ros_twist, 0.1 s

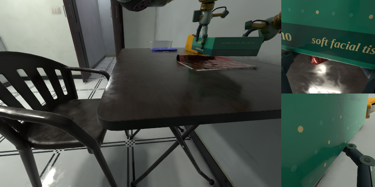R 647 56 75, 67 52 -53, 45 29 85, 17, tips 0 -14 97, 0 14 97. L 606 183 77, 26 7 -96, -82 -51 -26, 64, tips 0 38 97, 0 -37 97. Camera 113 58 103, 69 56 -46, 63 -77 0

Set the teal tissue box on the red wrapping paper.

right_twist: {linear: {x: 0.003, y: 0.000, z: -0.090}, angular: {x: 0.00, y: 0.00, z: 0.00}}
right_gripper: {position: 0.016}
right_thumb: {thumb_x: 0.000, thumb_y: 0.000, thumb_z: 0.000}
right_index: {index_x: 0.000, index_y: 0.000, index_z: 0.000}
left_twist: {linear: {x: 0.002, y: -0.003, z: -0.091}, angular: {x: 0.00, y: 0.00, z: 0.00}}
left_gripper: {position: 0.065}
left_thumb: {thumb_x: 0.000, thumb_y: 0.000, thumb_z: 0.000}
left_index: {index_x: 0.000, index_y: 0.000, index_z: 0.000}
